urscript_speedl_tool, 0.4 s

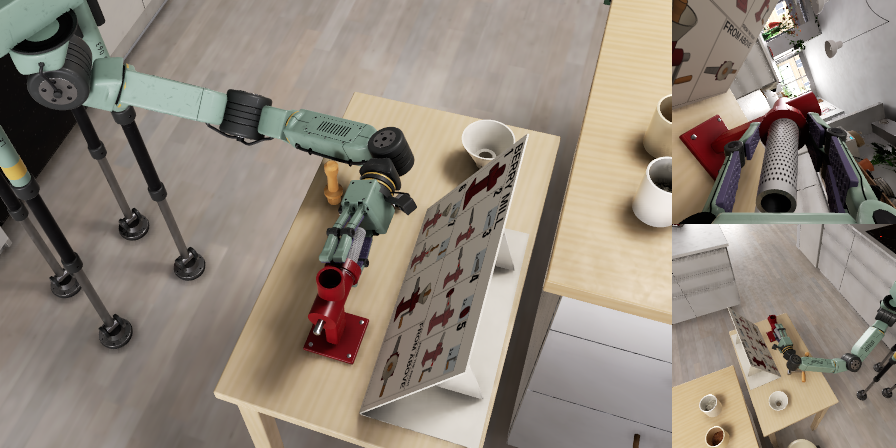R -43 1043 649, -35 1 -94, -38 -91 13, 56. Base. Camera 1178, -4 82 57, 100 5 0

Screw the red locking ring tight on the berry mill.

speedl(in_tool([0.000, -0.001, 0.001, 0.01, 0.01, 1.94]), a=5)
rq_move(148)
set_base([0.000, 0.000, 0.000])
